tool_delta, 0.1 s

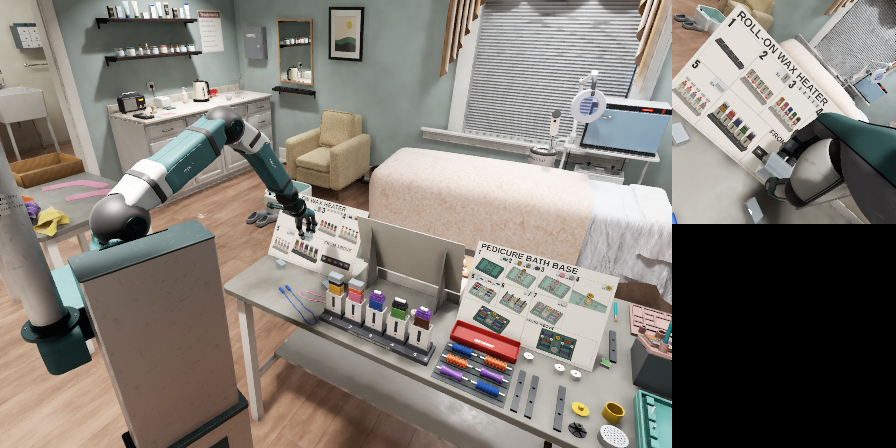R -105 729 1302, 1 100 -1, 53 0 85, 20, tips 15 30 124, 21 64 125, 4 65 125. Base. Camera 958, 1 46 89, 100 -1 0

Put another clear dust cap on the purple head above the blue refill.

R501500500500500500486t502515496i500489496m500495498 B436500501
